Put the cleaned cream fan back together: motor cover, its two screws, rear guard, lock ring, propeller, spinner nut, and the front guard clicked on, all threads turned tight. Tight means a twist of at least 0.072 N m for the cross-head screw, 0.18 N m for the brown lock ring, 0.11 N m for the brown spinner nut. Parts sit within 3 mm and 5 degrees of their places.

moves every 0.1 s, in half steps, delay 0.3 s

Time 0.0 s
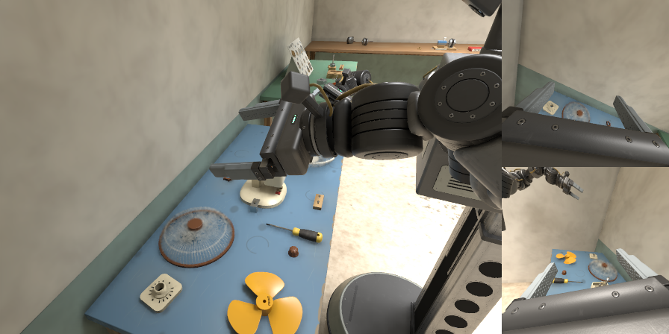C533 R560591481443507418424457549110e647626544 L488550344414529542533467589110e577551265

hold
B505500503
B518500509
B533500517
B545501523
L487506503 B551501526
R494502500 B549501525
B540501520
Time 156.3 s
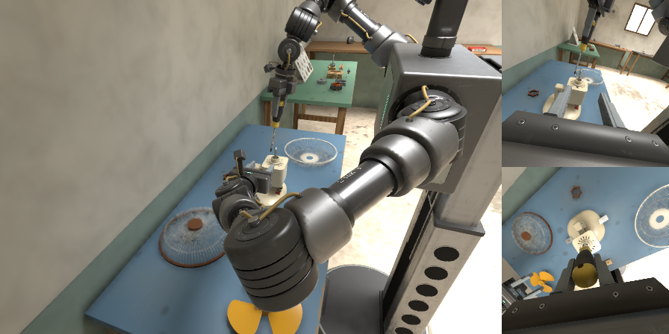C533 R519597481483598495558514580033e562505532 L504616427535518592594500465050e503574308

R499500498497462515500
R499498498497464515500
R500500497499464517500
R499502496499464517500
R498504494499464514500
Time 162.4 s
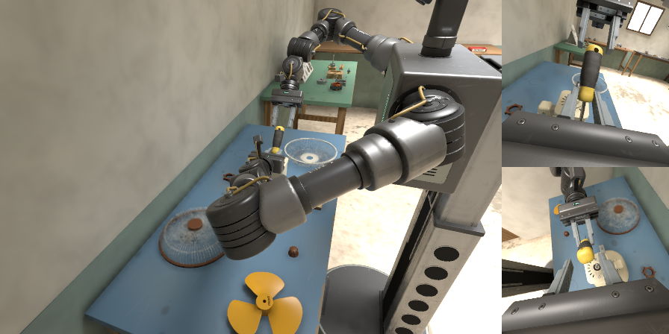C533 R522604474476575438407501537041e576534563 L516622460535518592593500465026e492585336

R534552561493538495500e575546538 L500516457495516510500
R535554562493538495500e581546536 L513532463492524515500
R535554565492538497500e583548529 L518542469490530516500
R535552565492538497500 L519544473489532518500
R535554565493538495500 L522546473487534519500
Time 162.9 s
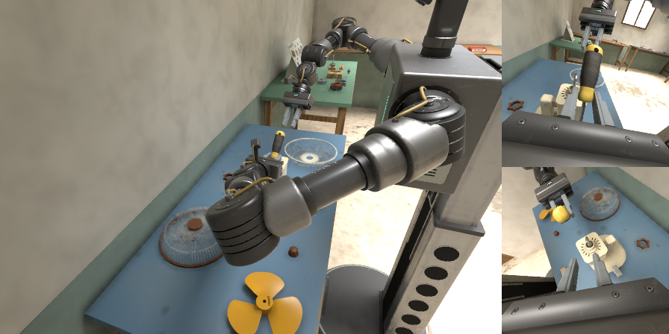C533 R531613490461572443423508563028e595543574 L515624451541521589590503458026e493582331

R536552564492538494500 L522548470487534519500
R535550562492538494500 L521546472489532518500
R536548561493538495500 L519546470489532518500
R537544558493538495500 L519546470487532519500
R540540556493538495500 L519546470489534520500
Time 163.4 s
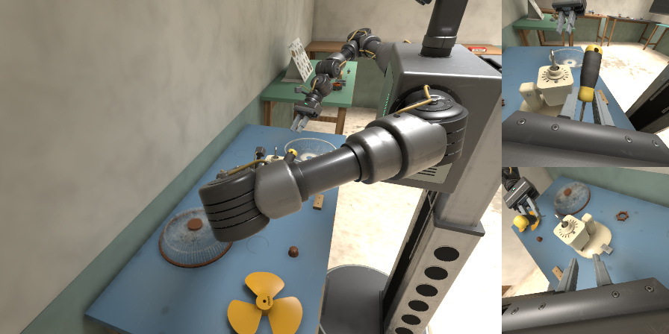C533 R540627507446570454449516584028e618555580 L520636444559538571573511433026e489576337

R540538553493540495500 L519546470489534520500e484470558
R540534550493540495500 L518548469489534518500e487472561
R540530547492538497500 L516546470489532518500
R541528544492538497500 L515546471489532518500
R542526543493538495500 L516544470487532519500
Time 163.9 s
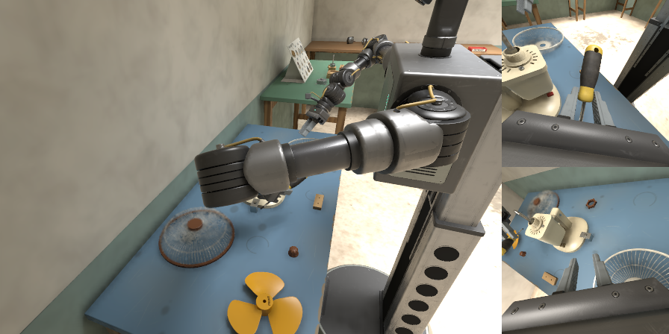C533 R550638522436571470481524595028e638563579 L525648436569555547548514413026e486570349

R544526542492538494500 L515544469489532520500
R544526542492538494500 L515544469490532519500
R545526540493538495500 L514546470489532518500
R547524539493538495500e530494492 L512546468487532519500
R547524539492538497500e523490493 L511544470487532519500
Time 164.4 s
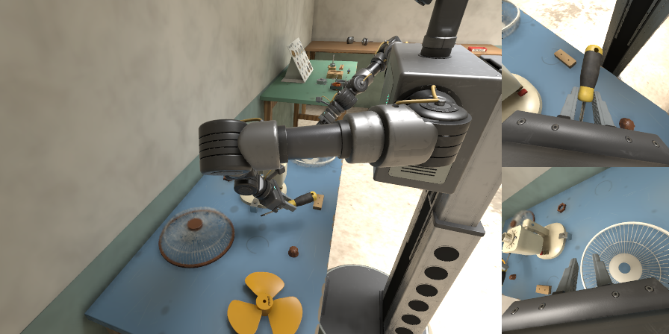C533 R561645533432572488516531594028e653565576 L529660428569570521519511402026e484565365

R548524538492538497500e517490496 L512544471489532518500
R550522536493538495500 L510550478492524515500
R550520534493538495500 L507558486495514510500
R550520531493538495500 L502552493498506504500
R553520531492538494500e504494499 L500538497
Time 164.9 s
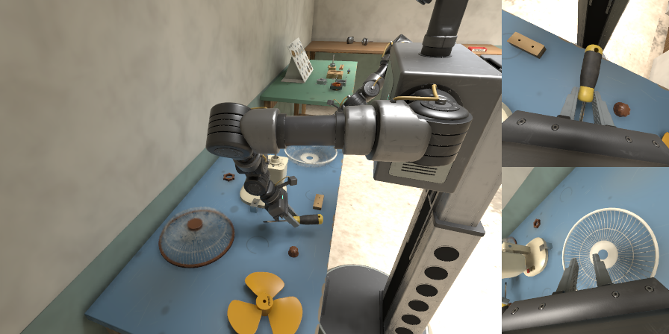C533 R573651543433574506547536581028e660563573 L532672420559581495489501401026e486564382

R553520531492538494500e498494501 L499518498e502512506
R554520530493538495500 L500506500e500506500
R554522530493538495500 Le499502498
R553518531493538495500e496498501 Le498500501
R549518526493534495500 L500500500
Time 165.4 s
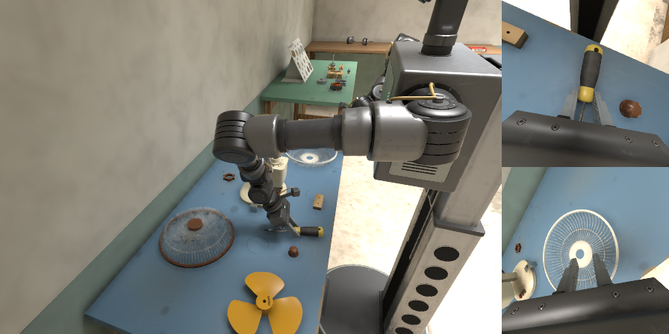C533 R587657551442578522573538557028e663561572 L533681419556582491485500401026e488571388

R538516520495528497500
R522508513499518498500
R511504504499508498500
hold
hold
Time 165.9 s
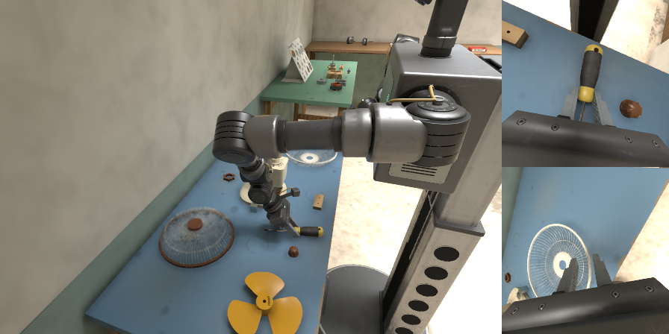C533 R599661558453582534588538530028e663561572 L533681419556582491485500401026e488571388

hold
L500500500500500500522
hold
hold
hold
hold
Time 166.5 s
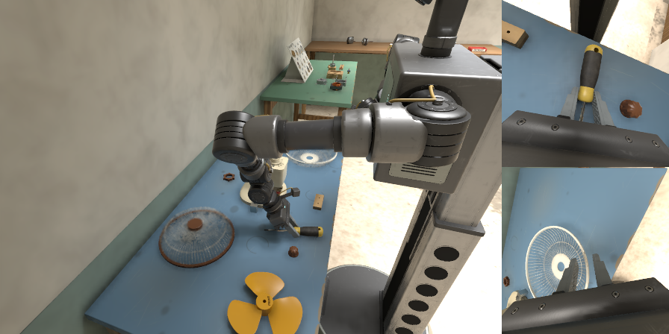C533 R600662558454582534588538529028e663560572 L533681419556582491485500401028e488571388

hold
R497506500 L497492500
R493516498 L492476499
R487532498 L483454502
R482550494 L477434501
R480554496 L478438495500492500516
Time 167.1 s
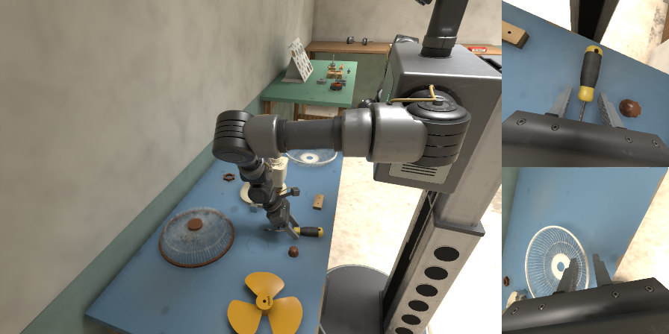C533 R599662558454582534588538529028e662561573 L532680419556582492485500401048e488571388

R485544495 L483460483500478500500e486484428
R490528495 L488482471499468498500e487510405
R492516494 L490494464499464498500e492518402
R495508497 L492496462498462501500e496522398
L490498464498462501500e504518397
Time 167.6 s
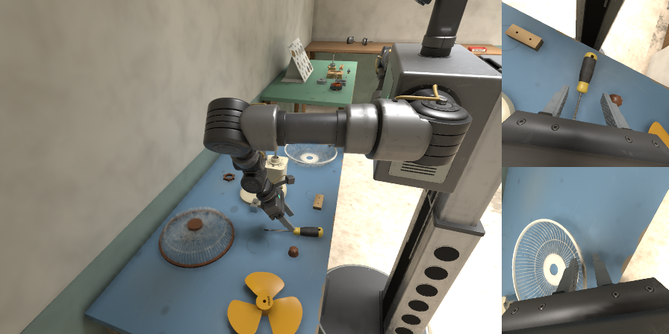C533 R595674557454582533588538529028e653572575 L528668418557582497495500400064e485561379

L490498464498460501500e508516401
L490496464500460500500e515516398
L490496464500460500500e521518398
L490498461498462501500e524514405
L490496464498462501500
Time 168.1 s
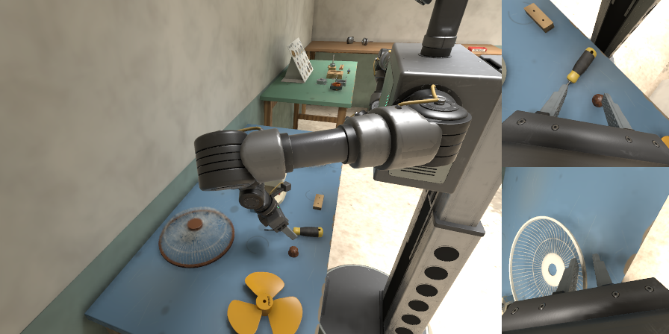C533 R594675557454582534588538529028e651575575 L525667408554583515529499404064e485566353

L490498464500462500500
L488496465500462500500
L489498462497462500500
L489496462498460501500e544508420
L487498461498460501500e552516419
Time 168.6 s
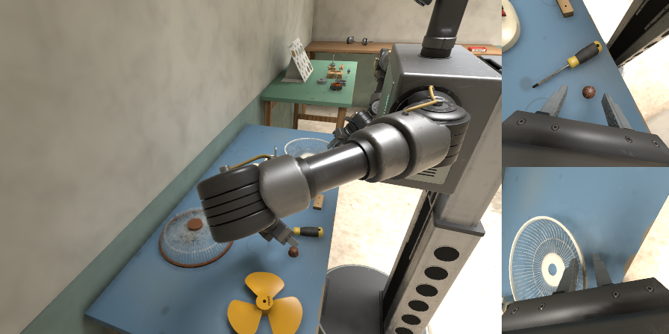C533 R594675557454582534588538529028e651575575 L522666399545583532560498420064e491569329

L487498461500462500500e551510427
L487498461500462500500
L487496464498462501500
L486498462498462501500
L487498461498462501500
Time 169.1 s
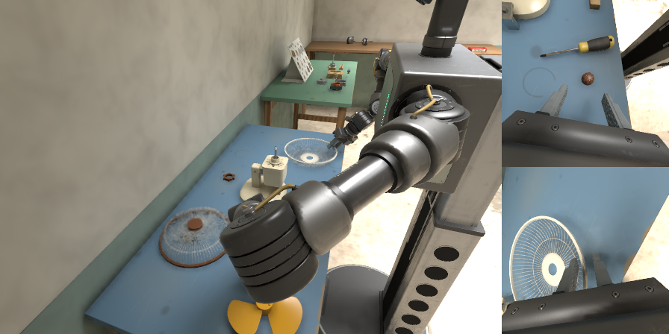C533 R594675557454582534588538529028e651574575 L519665389531584545584498446064e502570309

L487498461500460500500
L487496461500460500500
L486496459498462501500
L485496461498462501500
L486498459498462501500
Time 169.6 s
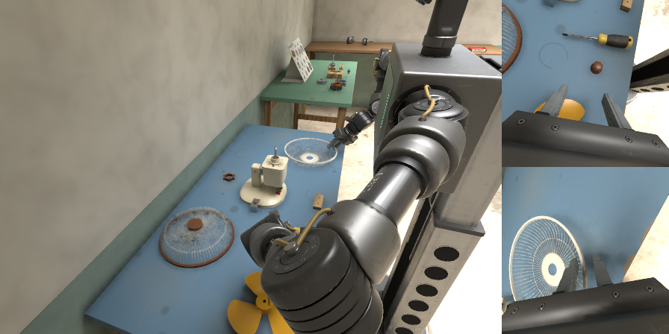C533 R594675557454582534588538529028e651574575 L515665379513584552598498478064e515570294

L488498458498462501500
L488496458498462501500
L488496458500462500500
L486498456500460500500
L486498459498462501500
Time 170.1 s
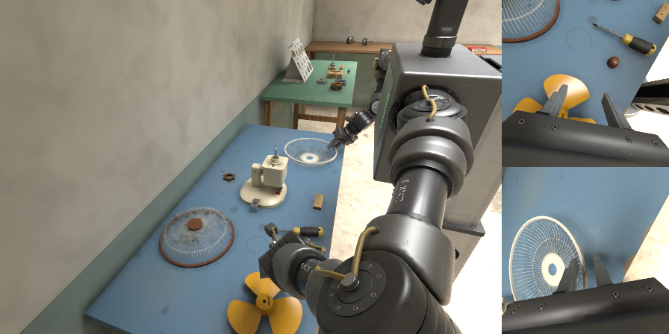C533 R594675557454582534588538529028e651574575 L511664368494585552599499513064e528568284

L488498458498462501500
L486496456498462501500
L488496455498462501500
L489498459498466501500
L492498470500472500500
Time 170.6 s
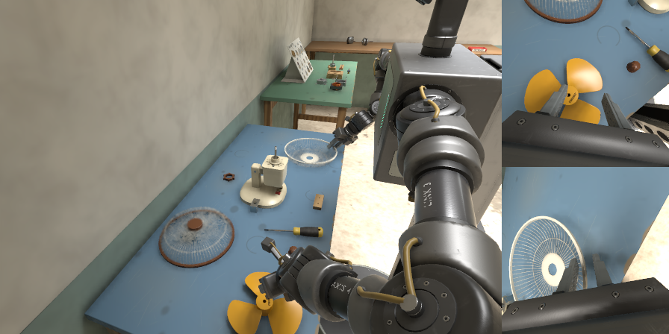C533 R594675557454582534588538529028e651574575 L508663357476585546589499546064e539565278

L493498482500482500500
L496500493
hold
hold
hold
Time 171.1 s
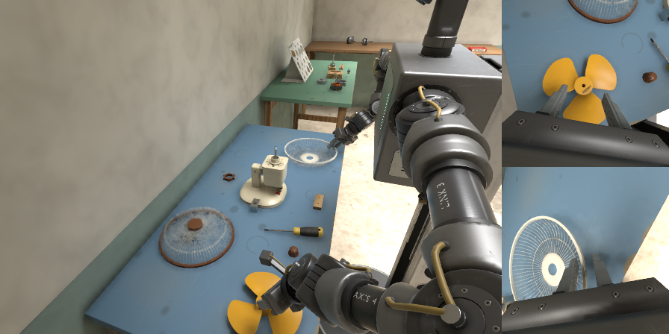C533 R594675557454582534588538529028e651574575 L506662349466586539575500566064e546563275

R500500500500500500472
hold
hold
hold
hold
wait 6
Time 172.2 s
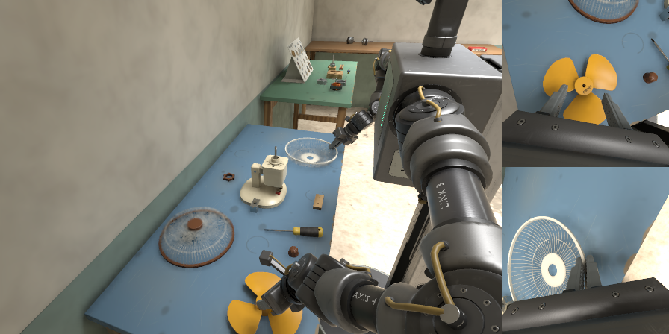C533 R594675557454582534588538529006e651574575 L506662349466586539575500566064e546563275

hold
R502484499
R500464500500498500500
R485440497500494500500
R468424496498486501500
R441418493497476503500
R423422490497468503500
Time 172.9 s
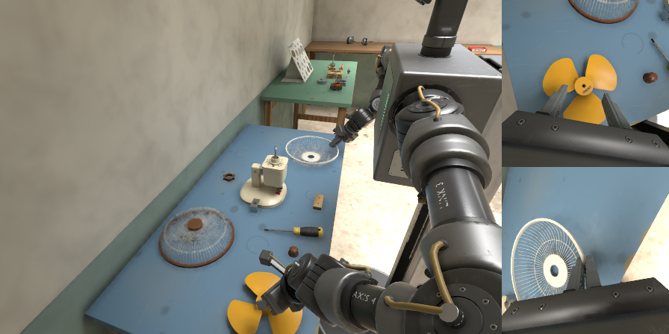C533 R594671557454582533588537530006e653572575 L506662349466586539575500566064e546563275

R414426489498464501500
R413426491498464501500
R414426489498464501500
R416428485498464501500
R418428481498464501500
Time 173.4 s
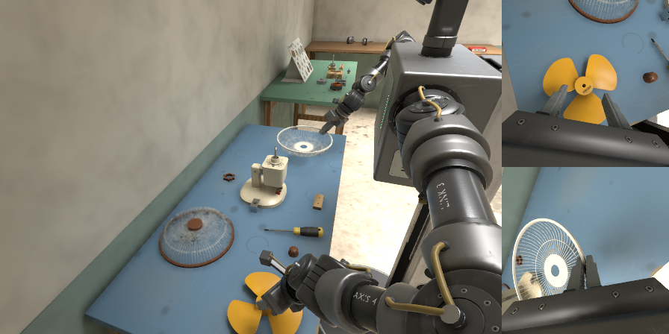C533 R577651554447582520577538551006e661559573 L506662349466586539575500566064e546563275

R418428475498464501500
R421432470498464501500
R422434461498462501500
R423434453497462503500
R425436446497464503500
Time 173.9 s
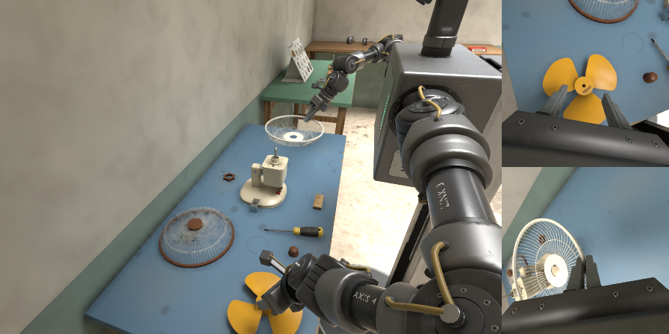C533 R555632550443582500556538573006e651561577 L506662349466586539575500566064e546563275

R427440439497466503500
R431448432498468501500
R438460424498474501500
R441468416498478504500e400492491
R447478408497482503500
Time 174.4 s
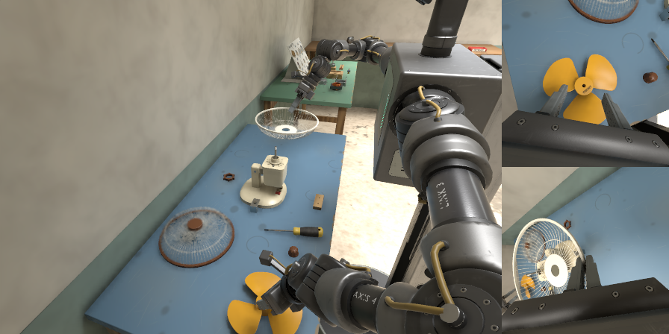C533 R536616537446582481529540587006e629563580 L506662349466586539575500566064e546563275

R452484404497486503500
R456492403497488500500
R460500413498490501500
R475524443
R490548477497498500500
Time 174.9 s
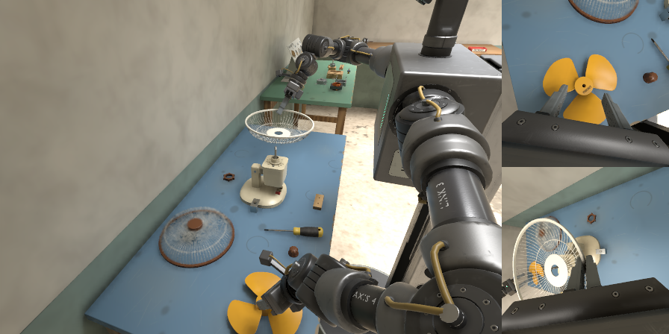C533 R521610514449581471513541590006e602562577 L506662349466586539575500566064e546563275

R502560499497498500500
R503560503
R503548503
R502534499
R502516499
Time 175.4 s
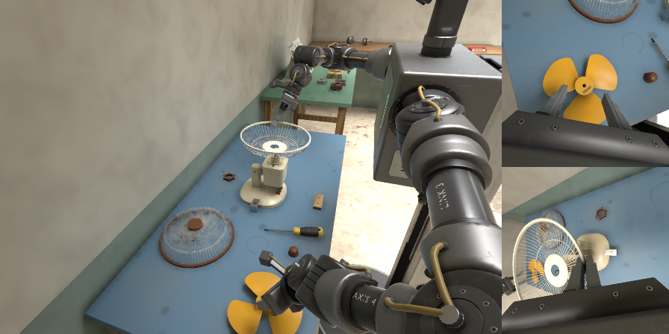C533 R517620504450581469510541591006e589568573 L506662349466586539575500566064e546563275

R502506499
hold
hold
hold
R500498500
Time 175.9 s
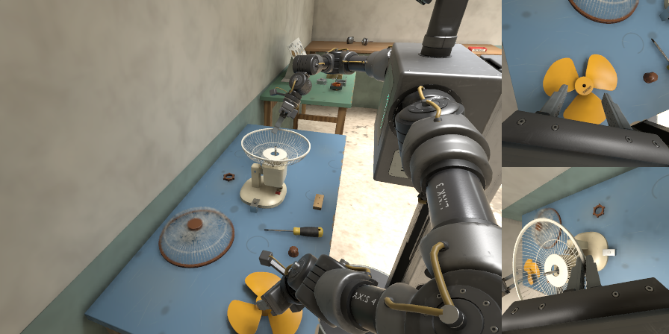C533 R517626504450581469509541591006e591574573 L506663349466586539575500566064e546563275

hold
hold
R501490492513500494500e454466484
R500484484526500488500e415438468
R497488484525500489500e421440463
R499500490515502495500e458462476
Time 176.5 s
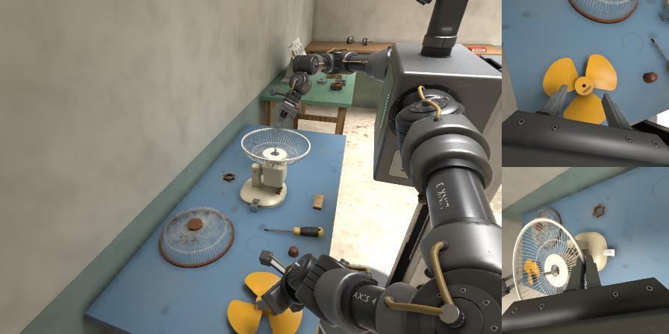C533 R517626504451581469510540591006e591574573 L506662349466586539575500566064e546563275

R501504502e486480493
R505506512500500500500e503490503 Le504504499
hold
R500498503 L500498500
R500512503493500501500
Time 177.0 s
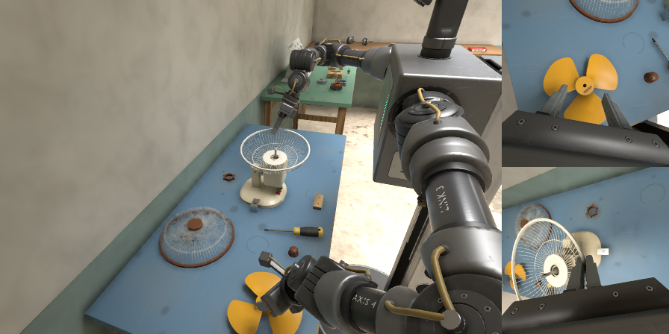C533 R517625502455588482512526596006e577563567 L505663349466586539575500566064e546563275

R500520506483500502500
R502528509479500503500
R503528510480500504500
R501524504489500502500
R499518498
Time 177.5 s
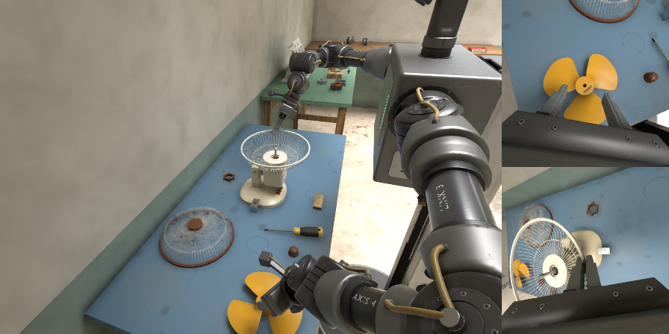C533 R517628503455586475512533593006e582565570 L505663349466586539575500566064e546563275

R499514496
R499512496
R500506497498500501500
hold
R500500500
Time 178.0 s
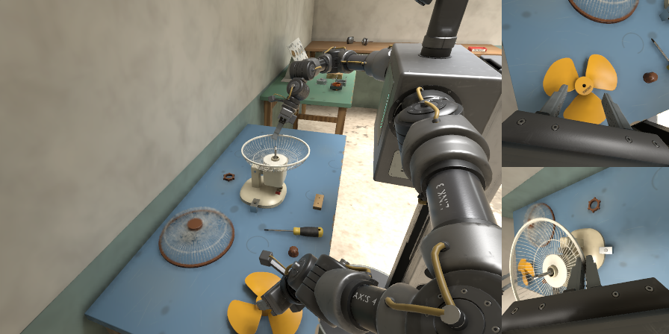C533 R517633504454584470512539591006e588572572 L505663349466586539575500566064e546563275

hold
hold
hold
R500500500500500500518
hold
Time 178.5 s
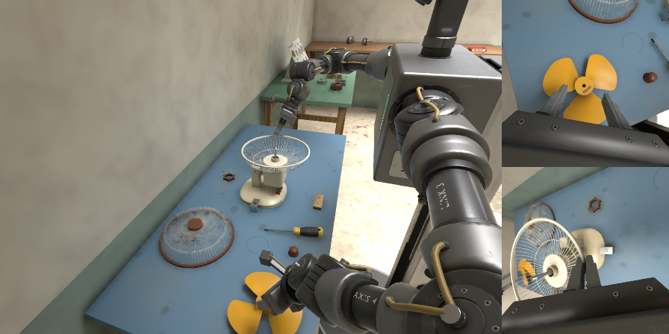C533 R517634504454583469511540591006e589572572 L506662349466586539575500566064e546563275

hold
hold
hold
hold
R501498502
R501484507
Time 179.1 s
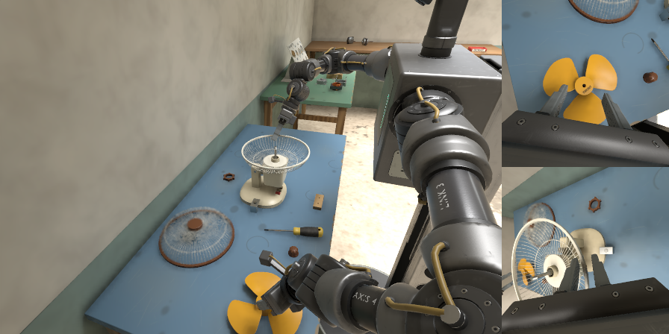C533 R517634504454583469511540591024e588572572 L506662349466586539575500566064e546563275

R500466513500500500540
R495448522501498502540
R488442529503492503540
R465460533505482503540
R444486530508472506536
R430502529511466509500
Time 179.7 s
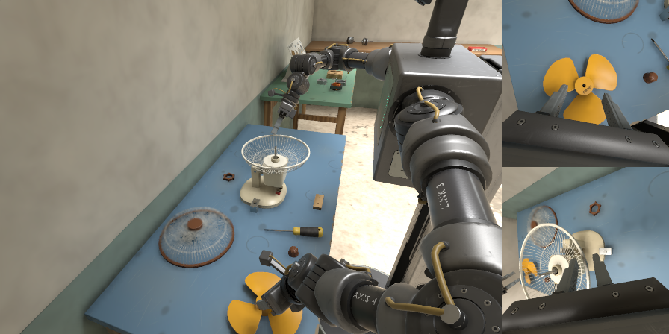C533 R516626507454583469510540591035e590569573 L506662349466586539575500566064e546563275

R427506528511464509500e462494483
R428508527511464509500e456488480
R431508525511464509500e452492475
R435516519512464511500e450498472
R438526511512464511500
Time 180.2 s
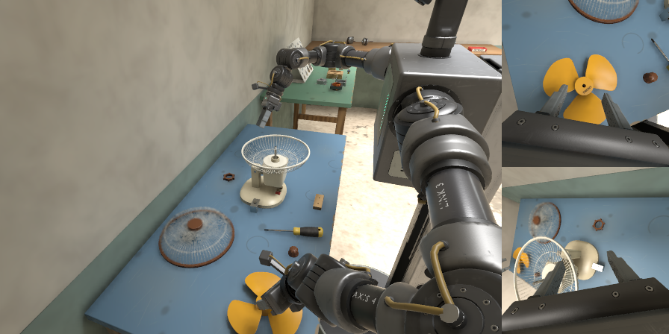C533 R501623515458583463483532593079e585565571 L505662349466586539575500566064e546563275

R444538503512464511500
R449544496512464511500
R457552492511464509500
R460556487511464509500
R463562484512466511500
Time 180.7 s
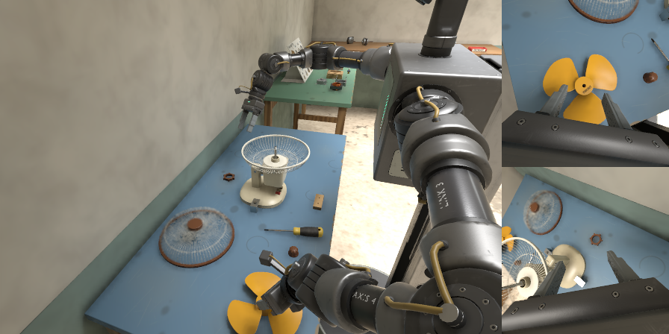C533 R485630518464583458451521585079e571565564 L506662349466586539575500566064e546563275

R465566480512464511500
R469568479512464508500
R470566478511466509500
R479556481509472508500
R485540486508480506500
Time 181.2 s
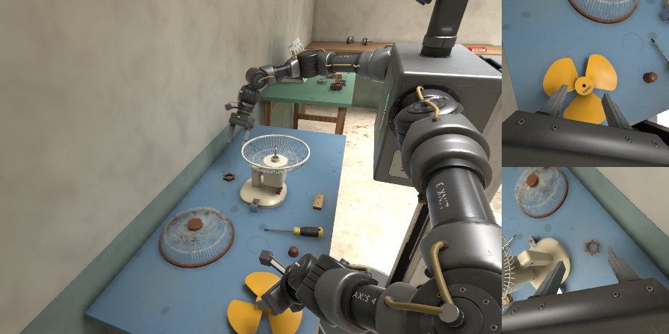C533 R475645514471585456425508565079e557569551 L506662349466586539575500566064e546563275

R492520494
hold
R500500503500500500500
hold
hold
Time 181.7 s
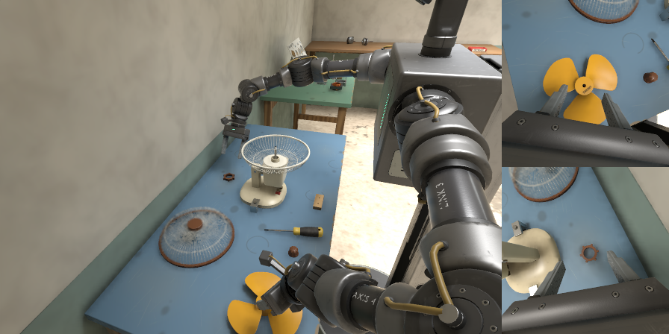C533 R471656511475586456414500550079e548574539 L506663349466586539575500566064e546563275

hold
R502502499 L500498500
R502508499e503510503 Le510508497
R500520500e501518502 Le519514494
R501528502e501528502 Le522522492
R500532500e501532502 Le523524493
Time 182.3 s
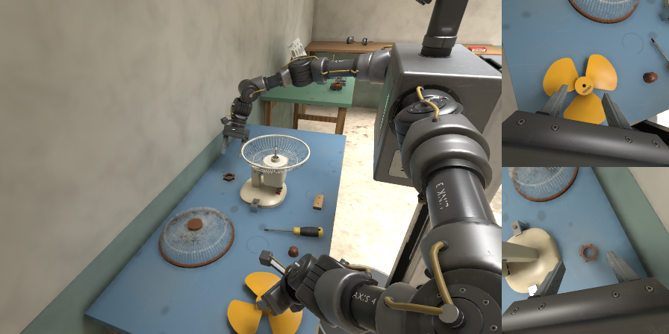C533 R471656511475586456414500550079e548574539 L506662349466586539575500566064e546563275

R500534500e501536502 Le520526493
R500532500e501534502 Le520526493
R498524501e499524498 L500500500
R500516500e499516498 Le509514498
hold
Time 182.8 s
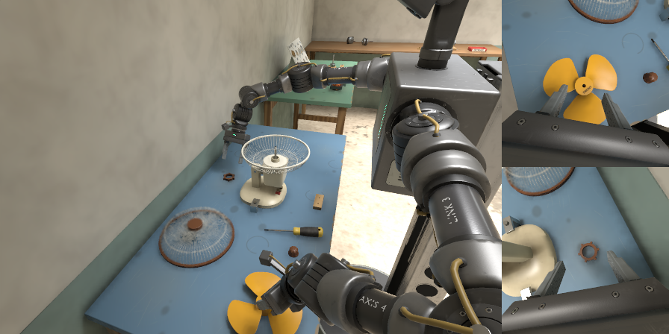C533 R471664511475586456414501550079e548581539 L506662349466586539575500566064e551568273

hold
hold
hold
R496514495
R491526489500498500500
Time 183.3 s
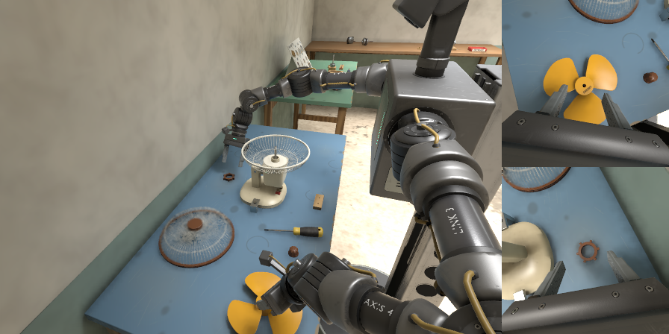C533 R471667511475586456414501550079e548585539 L506662349466586539575500566064e553571272

R486544480501496502500
R480554477
R485552476
R488536484
R494522490
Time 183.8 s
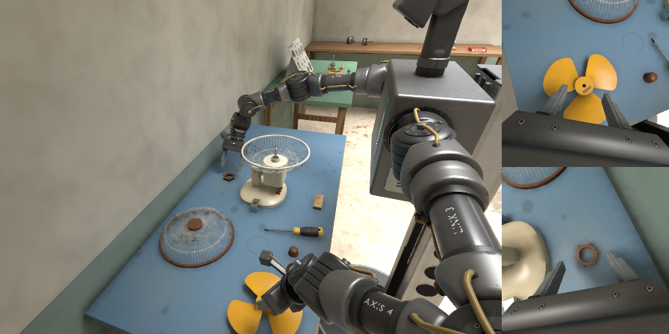C533 R469674508475586456413500549079e546588535 L506662349466586539575500566064e553571272

R496514493
R499508498
hold
R500500500
hold
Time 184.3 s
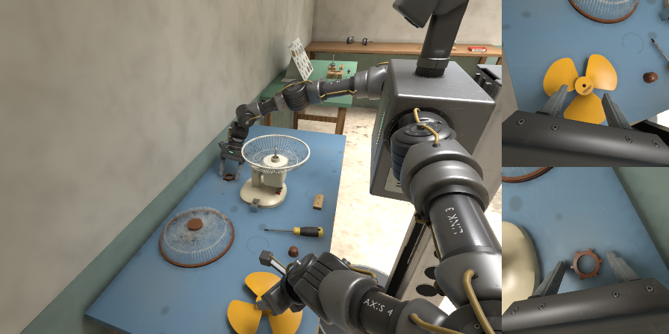C533 R466681505475586456413500549079e542594525 L506662349466586539575500566064e553571272

hold
R500500500500498500469
hold
R500500500500500500500
hold
hold
